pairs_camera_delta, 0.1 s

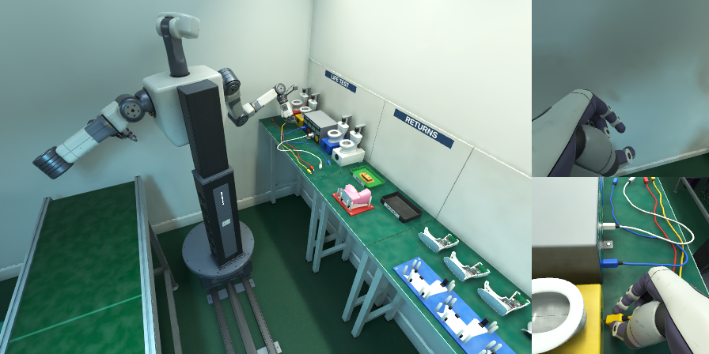R 189 -363 1802, 49 52 70, 0 80 -60, 1, tips 11 34 124, 16 56 126, 7 45 63, -10 43 56, -22 42 51. L -716 -214 1513, 53 47 71, 45 55 -70, 12, tips 15 -28 124, 15 -65 125, 6 -44 74, -10 -40 66, -22 -39 59. Base. Camera 894, -2 -78 -63

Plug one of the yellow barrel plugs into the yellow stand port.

R: position x=-7 y=+2 z=-2 rotation rx=-0.2 ry=-0.7 rz=-0.8 grip=-1 thumb thumb_x=+5 thumb_y=+14 thumb_z=-4 index index_x=+2 index_y=-14 index_z=-5 middle middle_x=+0 middle_y=+0 middle_z=+0 ring ring_x=+0 ring_y=+0 ring_z=+0 little little_x=+0 little_y=+0 little_z=+0 | L: position x=+0 y=+0 z=+0 grip=+1 thumb thumb_x=+0 thumb_y=+0 thumb_z=+0 index index_x=-1 index_y=-1 index_z=+0 middle middle_x=+0 middle_y=+0 middle_z=+0 ring ring_x=+0 ring_y=+0 ring_z=+0 little little_x=+1 little_y=+0 little_z=+0 | base forward=+0 left=+0 turn_left=+0.0
